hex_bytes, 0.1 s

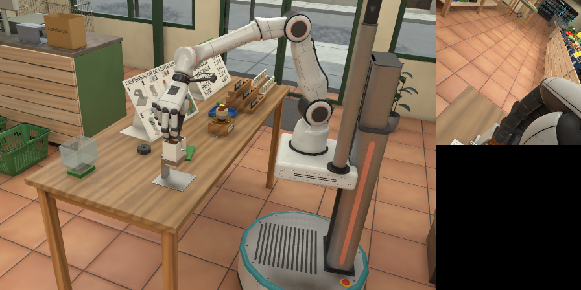R -131 655 1287, -3 100 -6, -36 -7 -93, 5, tips 21 54 176, 33 80 178, 8 80 178, -14 61 79, -31 59 72. Base. Camera 851, 2 47 88, 100 -4 0

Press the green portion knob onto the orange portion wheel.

8048007D0800800800F278008008008008008008008008008027F081E7FF7F6824800800800
